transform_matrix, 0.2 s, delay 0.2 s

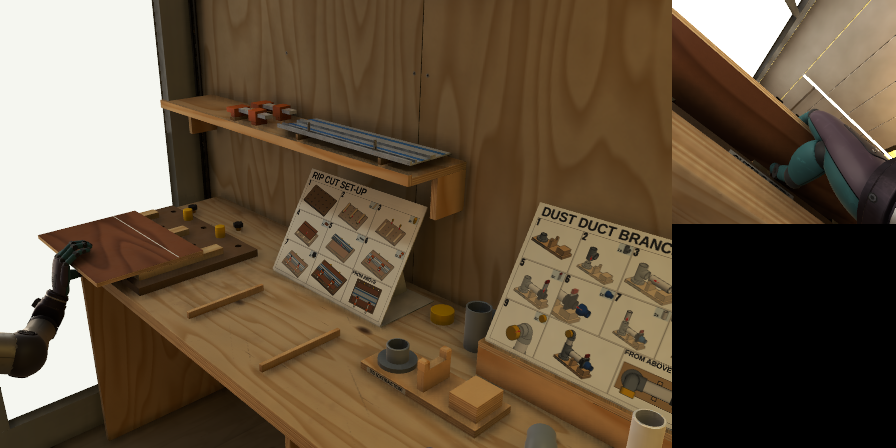R 675 309 51, 96 3 27, -27 14 95, 32, tips 15 20 124, 21 68 125, 4 67 125, -12 69 122, -28 68 109. Base. Camera 63 -1423 811, 61 70 -37, 75 -66 -1
matrix: 0.004 -0.275 0.962 0.675 0.990 0.136 0.035 0.309 -0.140 0.952 0.272 0.051; gripper: 0.032; thumb: 0.015 0.020 0.124; index: 0.021 0.068 0.125; middle: 0.004 0.067 0.125; ring: -0.012 0.069 0.122; little: -0.028 0.068 0.109
base: 0.000 0.000 0.000

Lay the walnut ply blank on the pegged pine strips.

matrix: 0.003 -0.274 0.962 0.665 0.990 0.136 0.035 0.309 -0.141 0.952 0.271 0.051; gripper: 0.030; thumb: 0.015 0.024 0.124; index: 0.021 0.069 0.125; middle: 0.004 0.069 0.125; ring: -0.012 0.070 0.121; little: -0.028 0.071 0.109
